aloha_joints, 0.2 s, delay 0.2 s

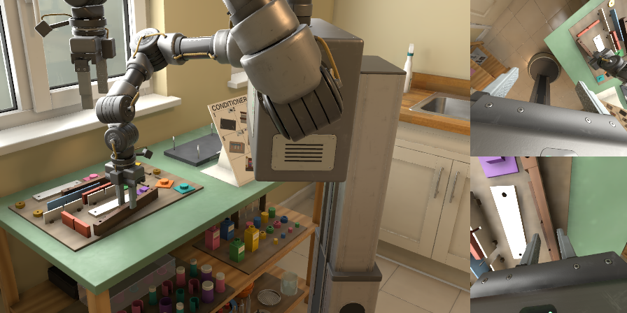R joints 86 30 -123 101 -56 -9 99, 475 -243 50, 0 0 -100, -87 49 0, 33. L joints 150 -3 -135 104 -29 48 -160, 456 35 451, 0 0 -100, 0 -100 0, 110. Torso joints 871. Base. Camera 195 936 693, -3 -92 -38, -100 2 2
[2.621, -0.052, -2.349, 1.814, -0.508, 0.846, -2.800, 1.00, 1.508, 0.515, -2.149, 1.762, -0.981, -0.164, 1.729, 0.30, 0.871, 0.000, 0.000, 0.000]

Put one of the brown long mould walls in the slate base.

[2.621, -0.052, -2.349, 1.814, -0.508, 0.846, -2.800, 1.00, 1.473, 0.508, -2.153, 1.727, -0.959, -0.179, 1.704, 0.30, 0.871, 0.000, 0.000, 0.001]
